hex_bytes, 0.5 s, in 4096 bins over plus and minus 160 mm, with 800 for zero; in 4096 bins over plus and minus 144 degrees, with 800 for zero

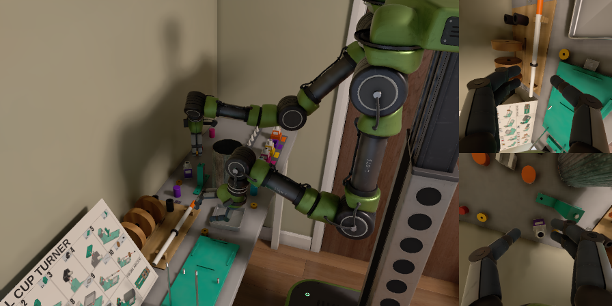R -120 824 1348, 1 100 -3, 13 -3 -99, 47, tips 0 -33 145, 12 32 147, -12 32 147. L -61 823 965, -68 71 21, 67 71 -21, 47, tips 0 33 145, 12 -31 147, -12 -31 147. Base. Camera 1751, 1 53 85, 100 -2 0

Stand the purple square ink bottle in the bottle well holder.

6D78428FD8008037E1A058008008008008008008008008008008008008008008009FD800800800800800800800800800800800800
